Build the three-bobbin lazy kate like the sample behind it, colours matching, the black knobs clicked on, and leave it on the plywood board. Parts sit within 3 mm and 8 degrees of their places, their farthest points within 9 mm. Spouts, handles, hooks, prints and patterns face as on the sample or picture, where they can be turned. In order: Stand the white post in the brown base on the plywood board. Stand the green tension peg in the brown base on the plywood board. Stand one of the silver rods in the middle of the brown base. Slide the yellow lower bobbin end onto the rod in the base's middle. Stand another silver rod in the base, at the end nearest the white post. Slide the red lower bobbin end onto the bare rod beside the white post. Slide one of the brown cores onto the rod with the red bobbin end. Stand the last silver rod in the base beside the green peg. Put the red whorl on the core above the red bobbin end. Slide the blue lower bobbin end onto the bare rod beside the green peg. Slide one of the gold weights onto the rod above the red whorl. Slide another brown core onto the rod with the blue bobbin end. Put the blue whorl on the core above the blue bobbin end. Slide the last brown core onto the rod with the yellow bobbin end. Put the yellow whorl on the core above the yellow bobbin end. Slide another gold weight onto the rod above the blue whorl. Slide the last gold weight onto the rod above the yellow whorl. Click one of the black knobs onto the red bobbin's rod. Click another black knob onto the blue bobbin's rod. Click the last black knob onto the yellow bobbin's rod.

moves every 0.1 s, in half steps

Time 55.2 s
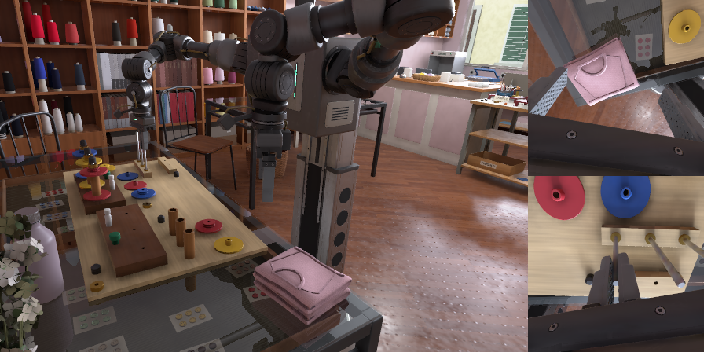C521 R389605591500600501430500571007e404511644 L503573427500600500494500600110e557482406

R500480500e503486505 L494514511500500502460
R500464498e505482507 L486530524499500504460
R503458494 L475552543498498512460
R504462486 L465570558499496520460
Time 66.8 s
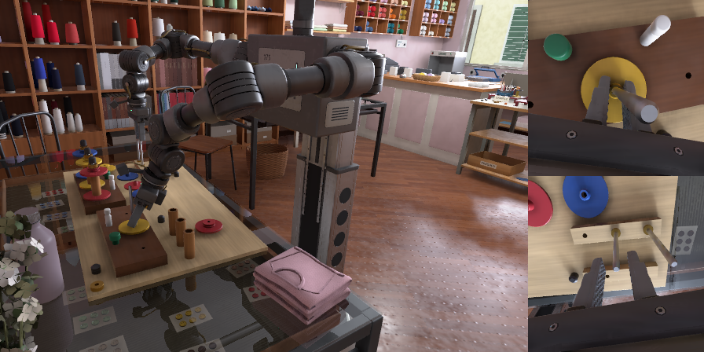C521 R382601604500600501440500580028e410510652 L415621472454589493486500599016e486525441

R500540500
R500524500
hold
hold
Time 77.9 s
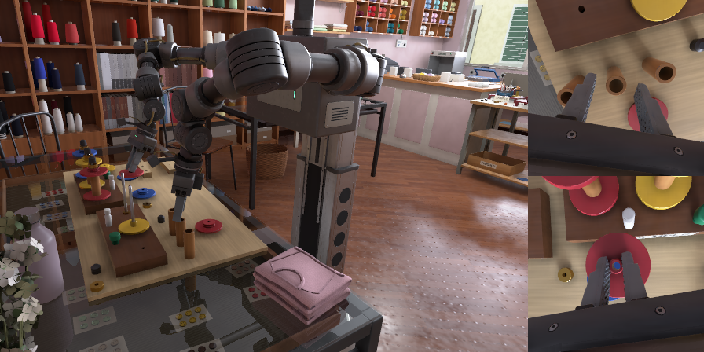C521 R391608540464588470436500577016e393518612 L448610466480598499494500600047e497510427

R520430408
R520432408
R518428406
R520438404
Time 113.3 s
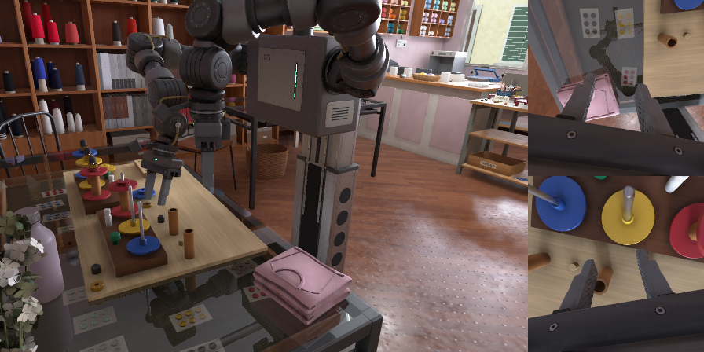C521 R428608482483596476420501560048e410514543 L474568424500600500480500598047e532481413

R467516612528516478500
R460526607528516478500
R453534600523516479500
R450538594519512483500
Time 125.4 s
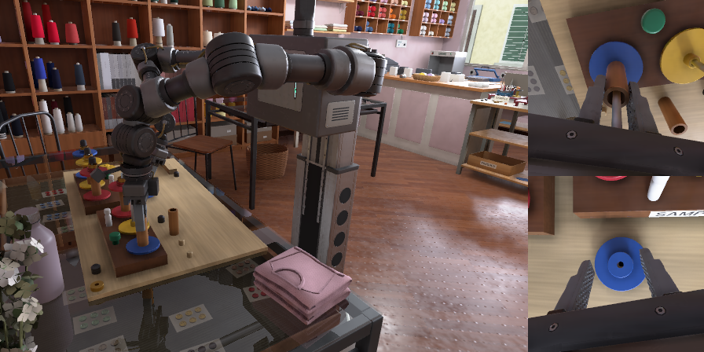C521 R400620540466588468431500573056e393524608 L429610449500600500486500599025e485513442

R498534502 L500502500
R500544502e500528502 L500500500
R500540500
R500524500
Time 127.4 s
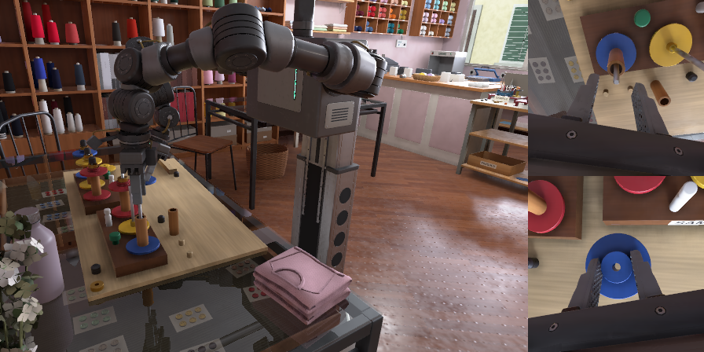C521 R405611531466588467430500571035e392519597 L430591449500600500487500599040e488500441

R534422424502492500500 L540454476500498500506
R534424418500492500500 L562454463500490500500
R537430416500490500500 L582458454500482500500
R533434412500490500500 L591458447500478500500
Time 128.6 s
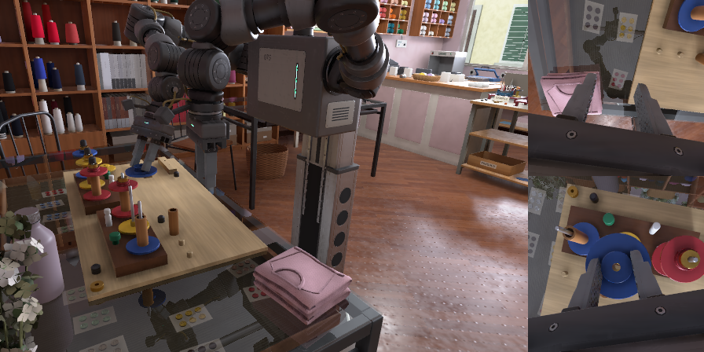C521 R422582473473588462418499557035e410495548 L473568424500600500456500590046e530481413

R520498392500492500500 L505494497
R522506394498492500500
R521514402498494500500 L500500500
R517518428
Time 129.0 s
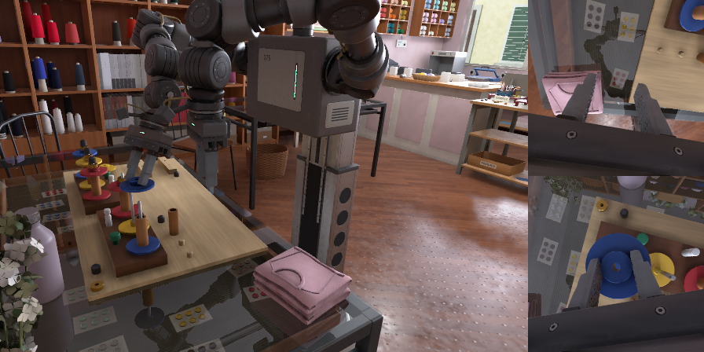C521 R427584452475589461415500553035e420499534 L473568424500600500456500590046e531480414

R511518453500498502500
R506510477
R501504492
hold
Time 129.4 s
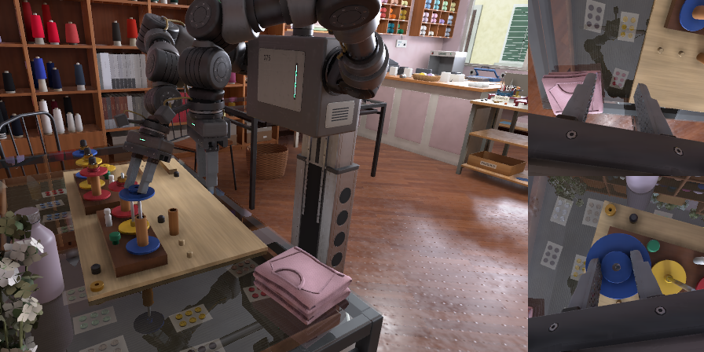C521 R428586448475588460415499552035e425502528 L473568424500600500456500590046e531480414

hold
hold
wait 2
R498500502
hold
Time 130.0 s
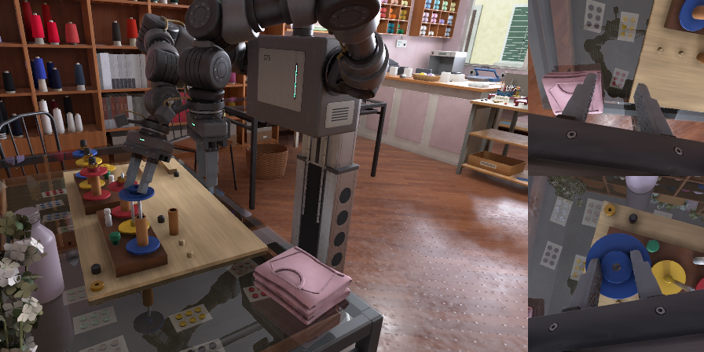C521 R427586448475588460415499552035e425502529 L473568424500600500456500590046e531480414

hold
hold
R504506501500498498500
R508512501
R506516501
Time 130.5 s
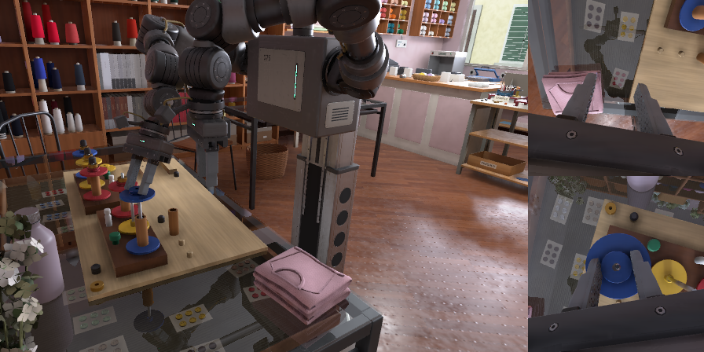C521 R428587448476589460414500551035e424503529 L473568424500600500456500590046e531480414

R502518500
R500526500
R500534500
R500542500498500500500
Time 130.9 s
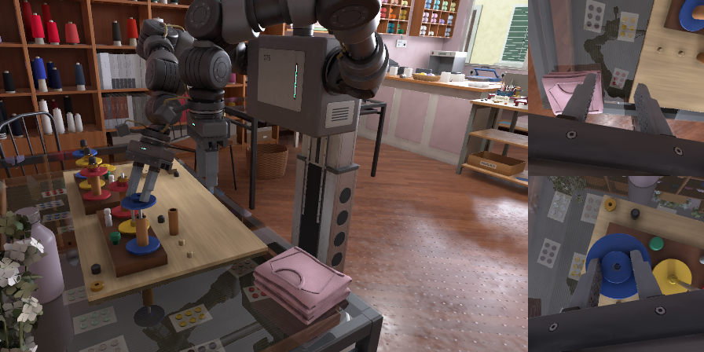C521 R428592448476589460414500551035e424506528 L473568424500600500456500590046e531480414

R500546500
R502540500
R502530500
R500522502
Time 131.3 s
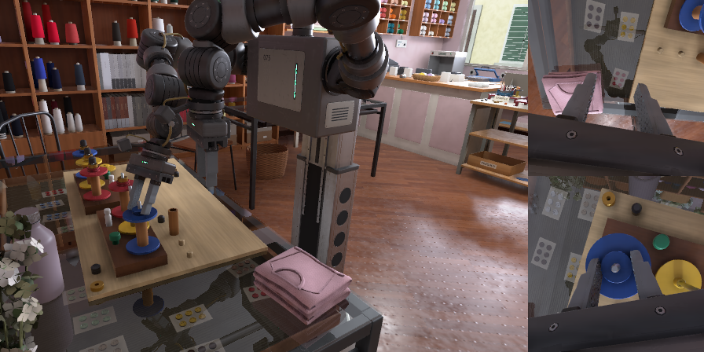C521 R428600448476588459414500551035e424512527 L473568424500600500456500590046e531480414

R500520502
hold
R500514500
hold
hold
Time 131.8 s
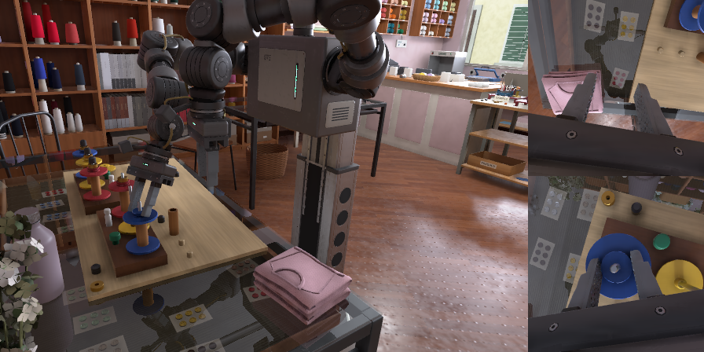C521 R428601448476588459414500551035e424513527 L474568424500600500456500590046e531480414

R500508500
R500502500 L498500498
hold
R500500500502500498515
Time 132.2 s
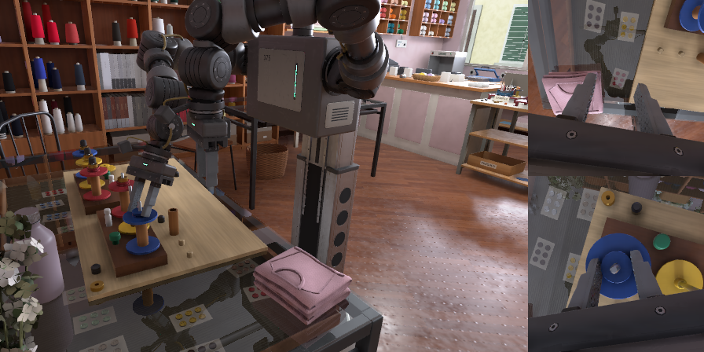C521 R428601448476588459414500551035e424513527 L473568424500600500456500590046e531480414

hold
hold
hold
R500498502
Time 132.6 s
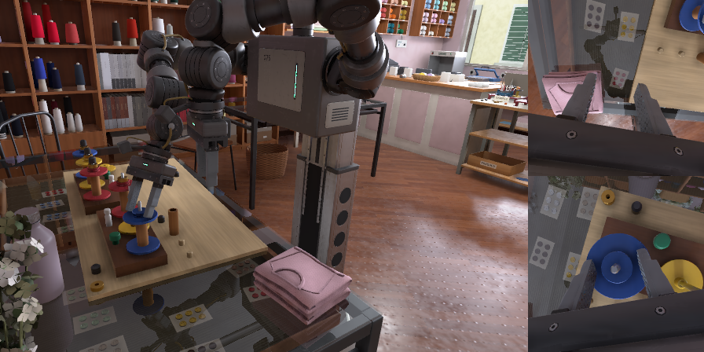C521 R428601448476589460414500551050e424513527 L473568424500600500456500590046e531480414

R505484509e497482504
R507466519500500500506e490466515
R506448543500502500500e478452527
R500442567500504500500e465448543 L499502504
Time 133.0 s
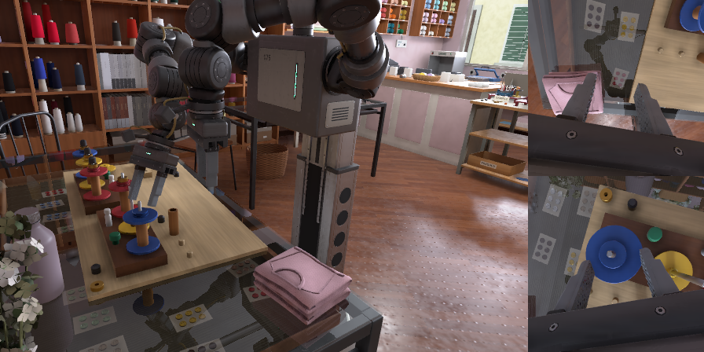C521 R429594454476588460415500552056e422507530 L474568424500600500456500590046e531480414

R485450589500508500500e453454560 L492510515
R470468605500510500500e447462571 L481520532
R457484611500514500500 L468536552
R453494610500514500500 L457548568
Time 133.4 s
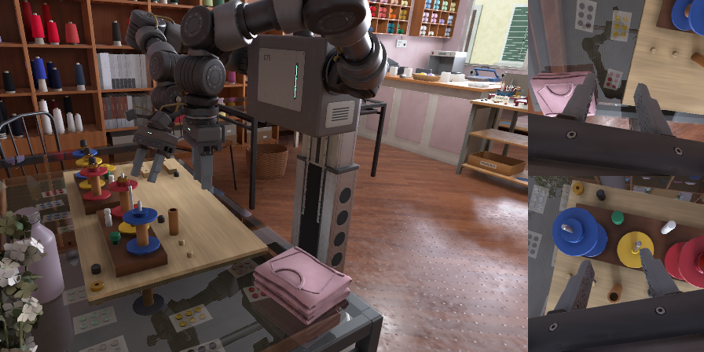C521 R424588474473588461419500558056e412499543 L469574431500600500456500590046e526482415

R449504610500514500500 L452558580
R447508609502514500500 L451558586
R443512609502516498500e457498587 L450560590
R444512605500514498500e463500587 L450558590
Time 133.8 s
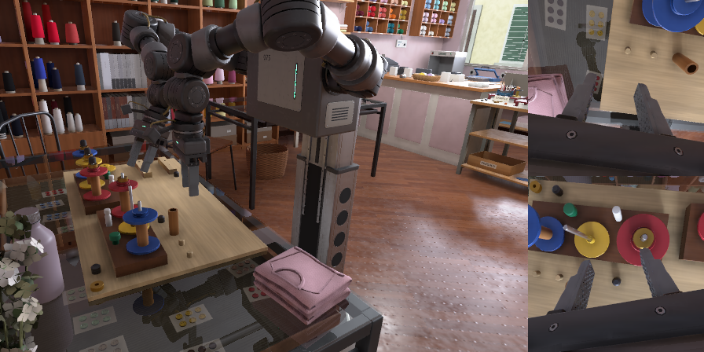C521 R413589495469588465425501566056e403499560 L459585448500600500456500590046e511489421

R442516603500514500500 L451560588
R441518600502514500500 L453560588
R437520600502514500500 L451562586e426544562
R437522600500514500500 L451562586
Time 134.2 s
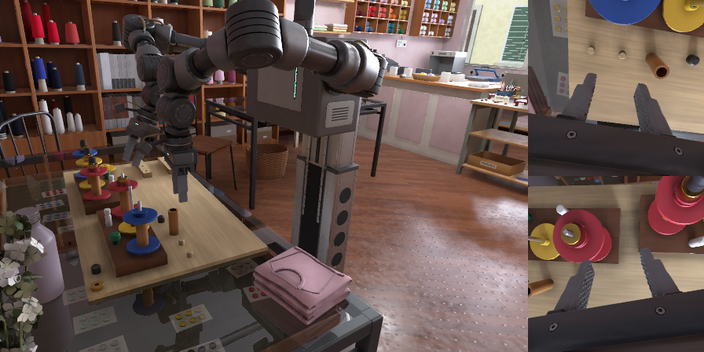C521 R401593515466588468432500573056e396501580 L449598466500600500456500590046e495499432

R437524598500514500500 L453562582
R435524596500514500500e490520608 L459560575
R435524596500516500500 L469552556
R435524596500516500500 L481538536
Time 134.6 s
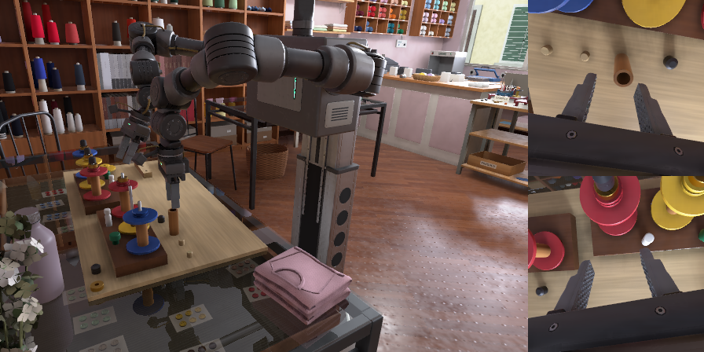C521 R388598535463588471440501580056e393506602 L442609479501600500456500590046e484508445

R433526595502514500500 L492520515
R433526595502514500500 L497508506
R433526595500514500500e520524598
R433526595500514502500e525522593
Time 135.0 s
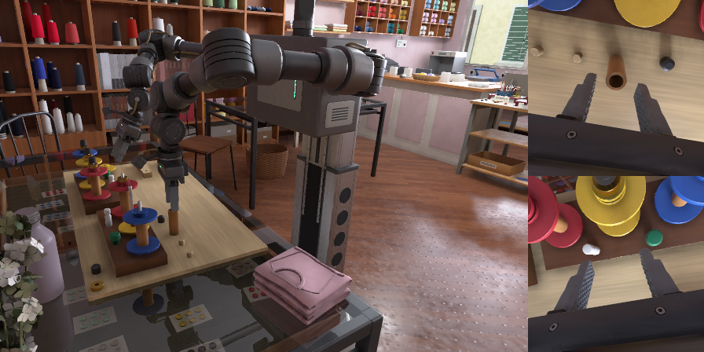C521 R374603554461589476448500585056e396511623 L441611480500600500456500590046e482511447

R433526595500514502500e526518583
R434528593500514500500e529532579
R433528595500514500500e531536575
R435530596500514500500e529528563
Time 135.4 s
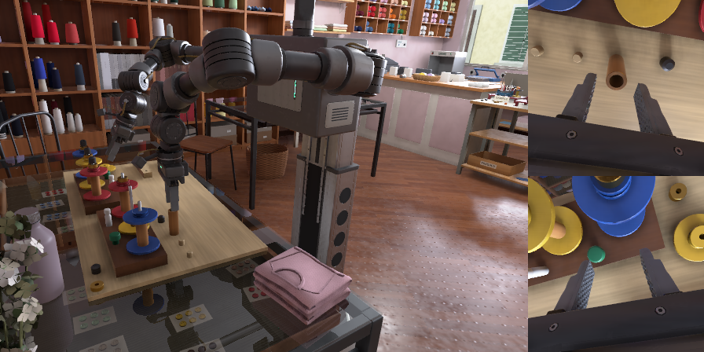C521 R361609573458589480456500590056e401517639 L441611480500600500456500590046e482511447

R434530593500516502500
R434532593500514500500
R436532588500512500500
R444532581500508500500
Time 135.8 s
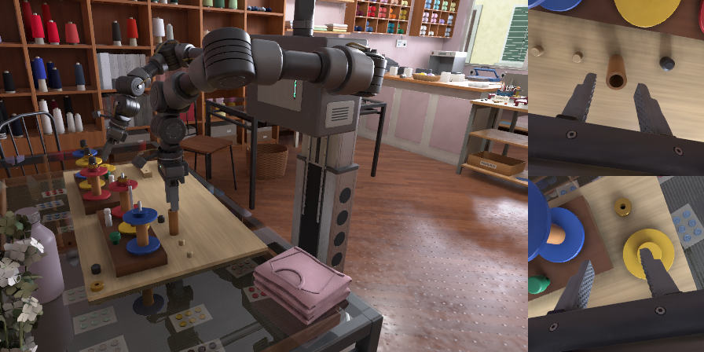C521 R348616591457589483464500593056e406521647 L441611480500600500456500590046e482511447

R458530563
R472526540500502502500
R487514518
R495504505
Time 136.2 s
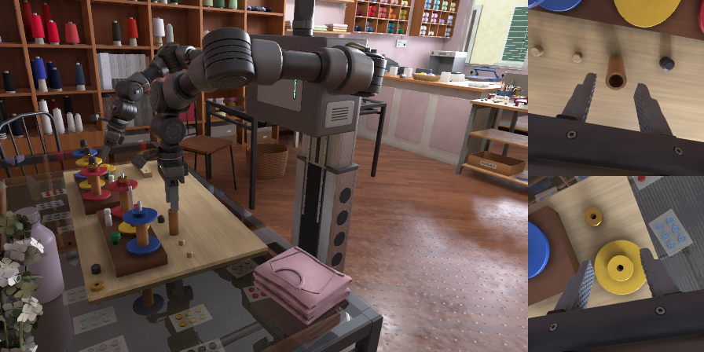C521 R343620599456588484466500594056e407523649 L441611480500600500456500590046e482511447

hold
hold
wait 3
R502500498
hold
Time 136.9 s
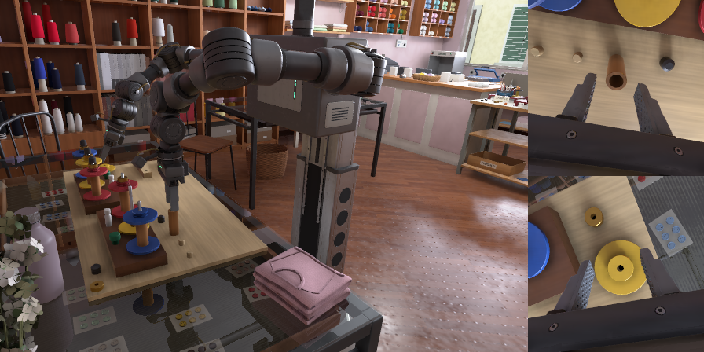C521 R343620598456588484466500594056e407523649 L441611480500600500456500590046e482511447

R502500498
hold
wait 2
L502510500
L502522500
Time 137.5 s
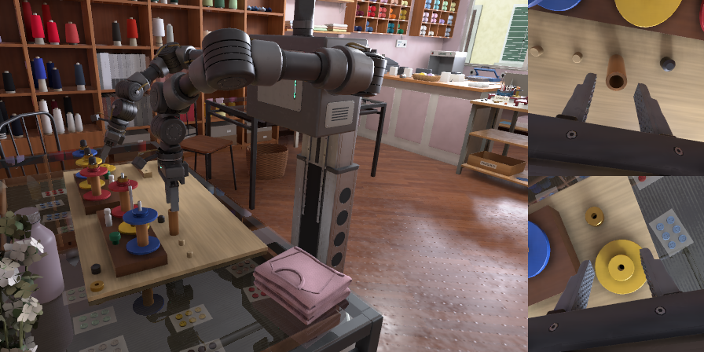C521 R343620598456588484466500594056e407523649 L441612481500600500456500590046e482511447

L502534500
L500540500
L502538500
L500528500
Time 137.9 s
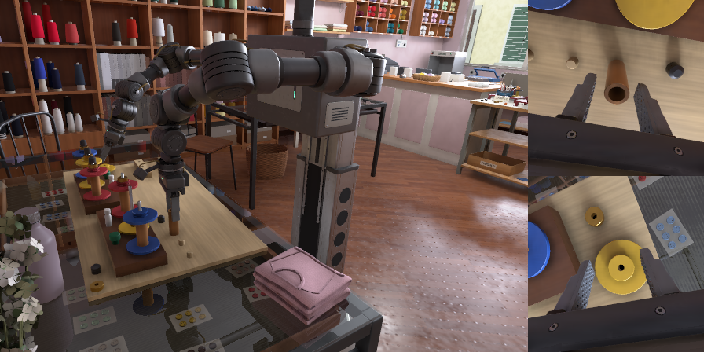C521 R343620598456588484466500594056e407523649 L441619480500600500456500590046e481517447

L500516500
hold
hold
L502500500500500500460
L502500500500500500460
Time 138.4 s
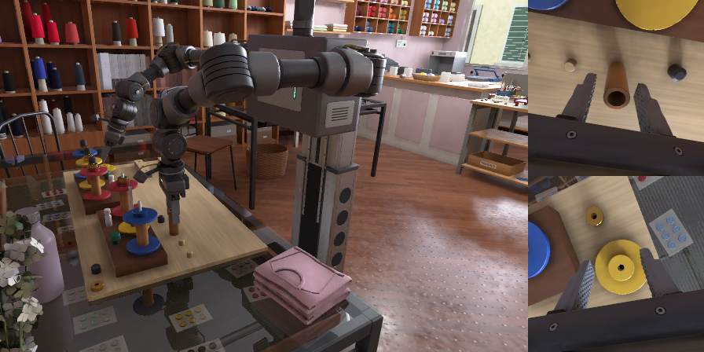C521 R343620598456588484466500594056e407523649 L441621481500600500456500590046e481518448

L500500500500500500460
L500498500500500500460
L500498500500500500472
hold
L500498500
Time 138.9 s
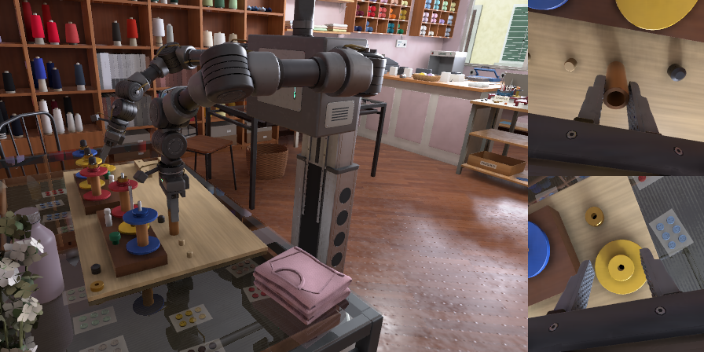C521 R343620598456588484466500594056e407523649 L441621481500600500456500590026e481518448

L500482500
L500464500
L498440498500502500500
L494424497500504500500
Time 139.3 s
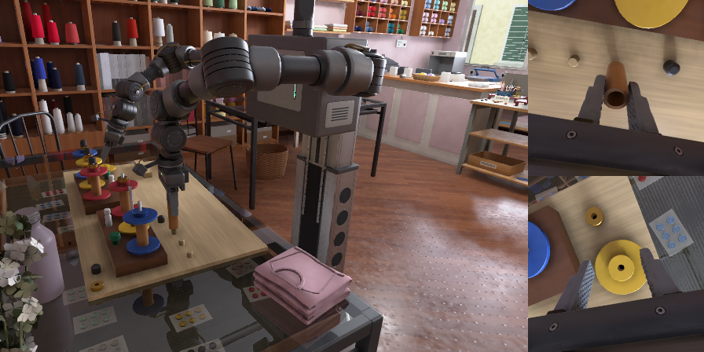C521 R343620598456588484466500594056e407523649 L441614481500600500456500590026e482514447

L479408491500508500500e505426507
L464398485500510500500e504424515
L452396481500512500500e503426523
L446400480500512500500
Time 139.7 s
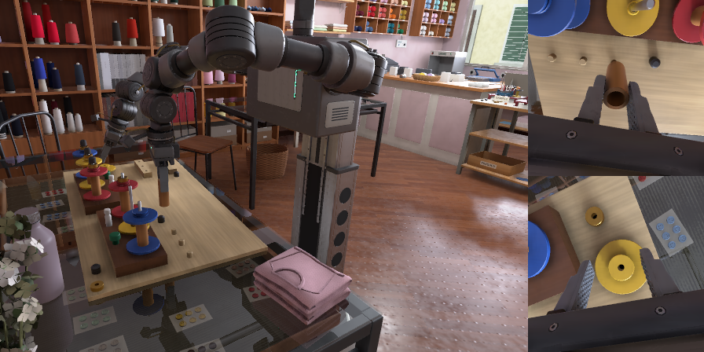C521 R343620598456588484466500594056e407523649 L435595478500600500462500593026e483499449

L443406477500510500500
L442418479500508500500
L448444482500506500500
L458468486
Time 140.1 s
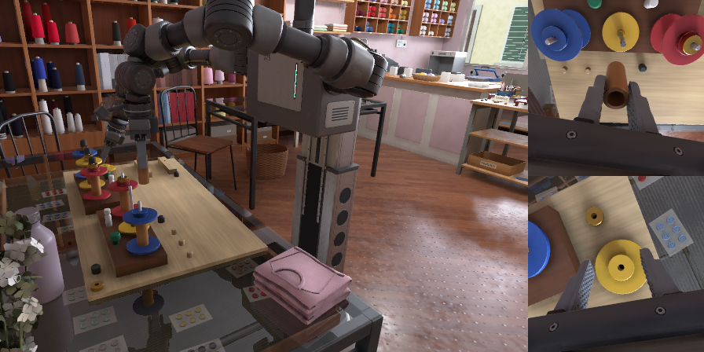C521 R343620598456588484466500594056e407523649 L424579474500600500468500595026e481490457

L477488493
hold
L500500498
hold
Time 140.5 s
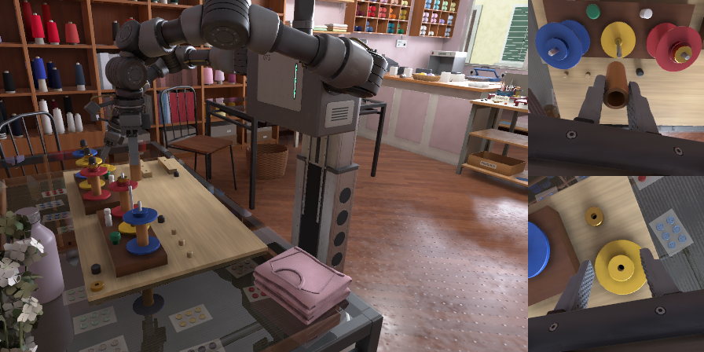C521 R343620598456588484466500594056e407523649 L420577473500600500468500595026e480490460

hold
L492504497
L482508495
L479514495
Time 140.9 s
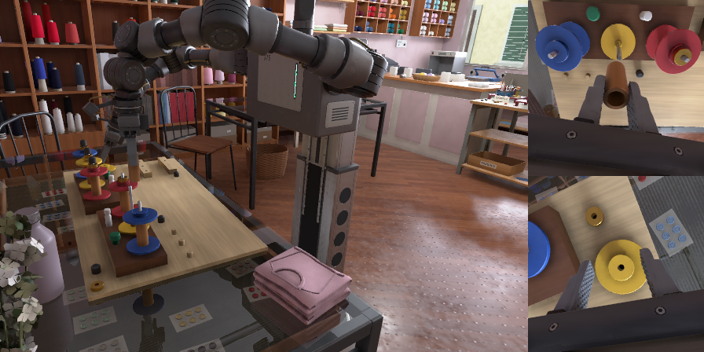C521 R343620598456588484466500594056e407523649 L419578472500600500468500595026e479492462

L481520495
L488530498
L496540499
L500554498
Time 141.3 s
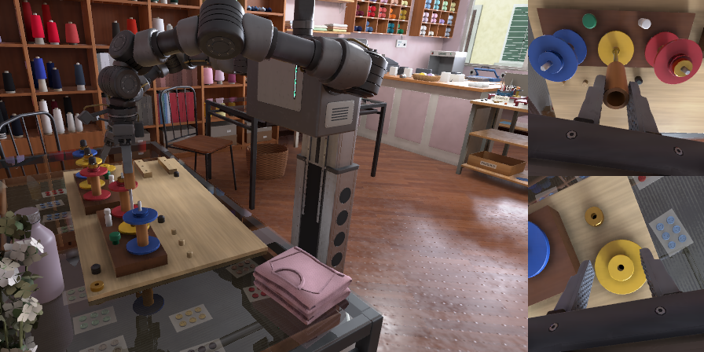C521 R343620598456588484466500594056e407523649 L416583472500600500468500595026e477497464

L500564498
L500572498
L500574500
L500568500
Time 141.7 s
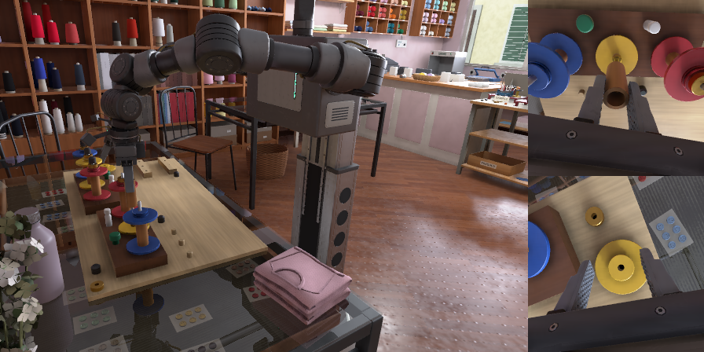C521 R343620598456588484466500594056e407523649 L416597472500600500468500595026e475506464

L500560500
L500546500
L502532500e498530500
L500524500e498530500
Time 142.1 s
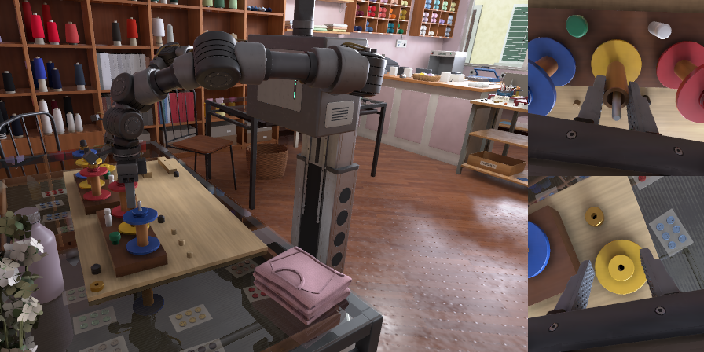C521 R343620598456588484466500594056e407523649 L416607472500600500468500595026e474514464

L500522498e500524502
L502524500
L500524498
L500520498
